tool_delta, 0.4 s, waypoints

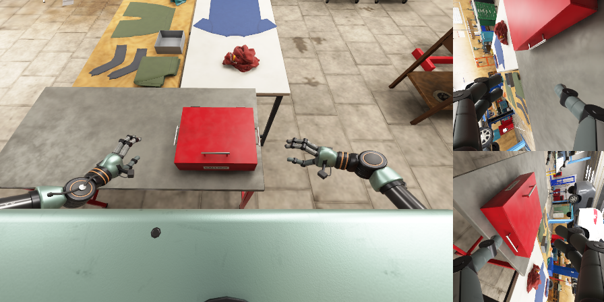R 244 571 283, -85 37 37, -31 -93 21, 79, tips 0 -49 145, 12 48 147, -12 47 146. L -355 581 302, 24 49 84, -25 86 -44, 79, tips 0 49 146, 12 -48 147, -12 -48 147. Base. Head 0 63. Camera 1638, 0 89 45, 100 0 0

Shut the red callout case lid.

done
